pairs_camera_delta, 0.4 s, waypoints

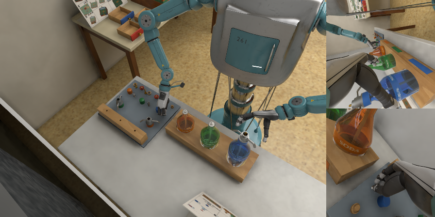R 7 20 1345, 7 61 79, -41 74 -53, 5, tips 16 36 124, 24 55 125, 6 57 125. L 398 108 1084, -49 86 16, 75 50 -44, 96, tips 15 20 119, 21 -113 120, 4 -114 121. Base. Camera 1896, -9 -57 -82

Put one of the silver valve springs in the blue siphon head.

R: position x=+6 y=-43 z=-89 rotation rx=-0.2 ry=-1.2 rz=-1.6 grip=-5 thumb thumb_x=+1 thumb_y=+9 thumb_z=-3 index index_x=-1 index_y=-5 index_z=-2 middle middle_x=+0 middle_y=-4 middle_z=-2 | L: position x=+0 y=+0 z=+0 thumb thumb_x=+0 thumb_y=+0 thumb_z=+0 index index_x=+0 index_y=+0 index_z=+0 middle middle_x=+0 middle_y=+0 middle_z=+0 | base forward=+0 left=+0 turn_left=+0.0
